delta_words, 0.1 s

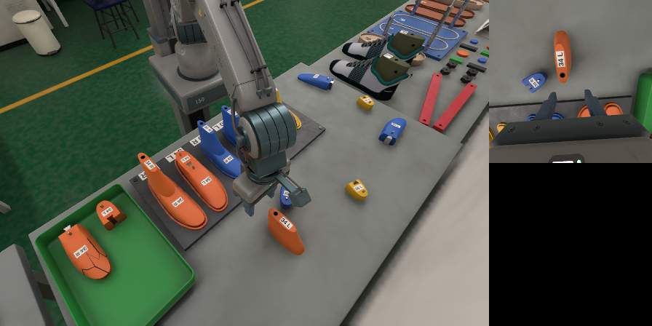R 28 484 247, -1 100 0, -72 0 -69, 54. Base. Camera 563, -1 81 59, 100 1 0

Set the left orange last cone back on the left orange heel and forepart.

R right 41 down 1 near 31 B500500500
